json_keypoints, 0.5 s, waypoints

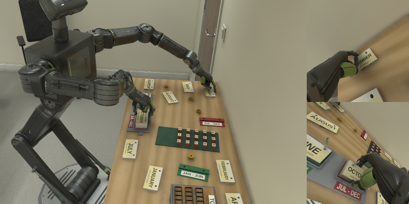R 371 103 46, 2 -4 -100, 95 32 1, 51, tips 15 13 125, 24 80 126, 7 80 125, -10 42 56, -22 42 51. L 586 527 8, 0 0 -100, -93 -38 0, 0, tips 32 -78 94, 29 -110 121, 5 -41 64, -10 -37 58, -22 -37 55. Base. Camera 830 -966 880, -30 78 -55, 93 37 3
{"right": {"points": [368.7, 107.2, 165.7, 337.0, 91.5, 45.6, 404.6, 114.1, 46.0], "thumb": [15.3, 13.4, 124.6], "index": [24.1, 79.8, 125.6], "middle": [6.8, 79.6, 125.1], "ring": [-10.1, 42.4, 56.0], "little": [-22.1, 41.8, 51.0]}, "left": {"points": [585.9, 527.1, 128.4, 576.3, 522.9, 8.4, 594.8, 530.5, 8.4], "thumb": [32.3, -77.8, 94.0], "index": [29.1, -109.9, 121.1], "middle": [5.2, -40.6, 63.8], "ring": [-9.9, -37.1, 58.5], "little": [-22.0, -37.4, 54.7]}, "base": [0.0, 0.0, 0.000]}

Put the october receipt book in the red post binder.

{"right": {"points": [368.8, 107.6, 160.0, 344.4, 94.4, 39.9, 397.9, 112.2, 40.3], "thumb": [16.3, 24.3, 123.6], "index": [23.5, 75.2, 124.7], "middle": [6.5, 71.8, 123.5], "ring": [-10.6, 42.0, 56.7], "little": [-21.7, 41.8, 50.8]}, "left": {"points": [585.7, 526.9, 130.0, 576.0, 522.8, 10.1, 594.6, 530.1, 10.0], "thumb": [32.3, -77.7, 94.0], "index": [29.1, -109.1, 120.9], "middle": [5.2, -40.6, 63.7], "ring": [-10.0, -37.2, 58.4], "little": [-21.6, -37.6, 54.6]}, "base": [-0.1, 0.1, -0.001]}
